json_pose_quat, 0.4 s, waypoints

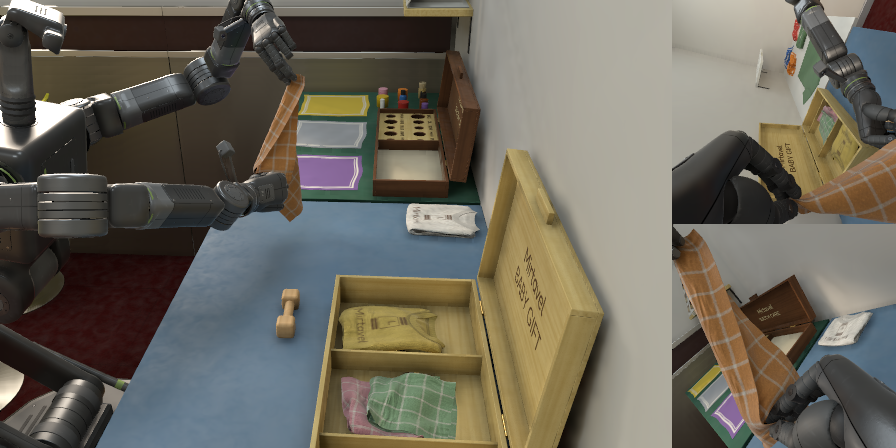R 524 73 984, -34 89 -31, 93 36 0, 0, tips 14 40 125, 24 47 125, 6 47 125, -10 43 56, -22 42 51. L 582 135 1194, 60 -18 -78, 4 98 -19, 0, tips 12 -38 125, 23 -49 125, 7 -51 125, -10 -43 56, -22 -42 51. Base. Camera 796 -1199 1561, -8 88 -47, 100 8 -1
{"right": {"position": [0.524, 0.073, 0.984], "rotation": [0.485, -0.457, -0.666, -0.335], "gripper": 0.000, "thumb": [0.014, 0.040, 0.125], "index": [0.024, 0.047, 0.125], "middle": [0.006, 0.047, 0.125], "ring": [-0.010, 0.043, 0.056], "little": [-0.022, 0.042, 0.051]}, "left": {"position": [0.582, 0.135, 1.194], "rotation": [0.317, -0.012, 0.943, -0.098], "gripper": 0.000, "thumb": [0.012, -0.038, 0.125], "index": [0.023, -0.049, 0.125], "middle": [0.007, -0.051, 0.125], "ring": [-0.010, -0.043, 0.056], "little": [-0.022, -0.042, 0.051]}, "base": [0.000, 0.000, 0.000]}

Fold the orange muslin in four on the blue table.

{"right": {"position": [0.506, 0.063, 0.991], "rotation": [0.407, -0.552, -0.630, -0.364], "thumb": [0.020, 0.074, 0.107], "index": [0.018, 0.032, 0.117], "middle": [0.004, 0.032, 0.115], "little": [-0.021, 0.041, 0.051]}, "left": {"position": [0.582, 0.137, 1.188], "rotation": [0.294, -0.060, 0.951, -0.079], "thumb": [0.017, -0.057, 0.118], "index": [0.021, -0.041, 0.122], "middle": [0.006, -0.043, 0.121], "little": [-0.021, -0.042, 0.051]}}
